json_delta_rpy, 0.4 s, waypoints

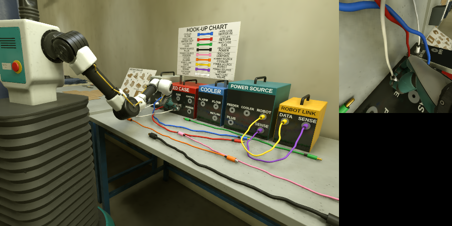R 609 -416 48, 59 -52 -63, 39 86 -34, 3, tips 16 34 124, 16 60 125, 7 45 63, -10 43 56, -22 41 51. Base. Camera -579 -805 377, 91 32 -28, 34 -94 3

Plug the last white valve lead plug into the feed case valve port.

{"arm": {"position": {"x": 10.1, "y": -8.2, "z": 4.8}, "rotation": {"roll": -0.1, "pitch": -0.2, "yaw": 0.0}, "grip": 0.00, "thumb": {"thumb_x": 4.4, "thumb_y": 33.7, "thumb_z": -16.3}, "index": {"index_x": 7.0, "index_y": -32.6, "index_z": -17.2}, "middle": {"middle_x": 0.0, "middle_y": 0.0, "middle_z": -0.1}, "ring": {"ring_x": -0.1, "ring_y": 0.3, "ring_z": -0.2}, "little": {"little_x": 0.4, "little_y": 0.0, "little_z": 0.0}}, "base": {"forward": 0.2, "left": 0.0, "turn_left": 0.0}}
